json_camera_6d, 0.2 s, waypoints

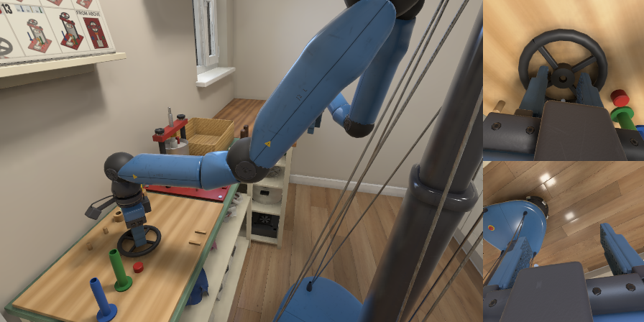R 352 -160 1201, -1 88 47, 53 -39 75, 94. L -294 213 707, -1 89 47, 54 40 -75, 41. Base. Camera 557, 1 -88 -47
{"right": {"position": [0.352, -0.160, 1.201], "rotation": [-0.851, -0.250, 0.462, 0.526, -0.393, 0.755], "gripper": 0.094}, "left": {"position": [-0.294, 0.213, 0.707], "rotation": [0.844, -0.244, 0.477, 0.536, 0.396, -0.745], "gripper": 0.041}, "base": [0.000, 0.000, 0.000]}

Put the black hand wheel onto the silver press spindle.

{"right": {"position": [0.352, -0.160, 1.201], "rotation": [-0.851, -0.250, 0.462, 0.525, -0.393, 0.754], "gripper": 0.094}, "left": {"position": [-0.294, 0.215, 0.708], "rotation": [0.844, -0.243, 0.478, 0.536, 0.397, -0.745], "gripper": 0.001}, "base": [0.000, 0.000, 0.000]}
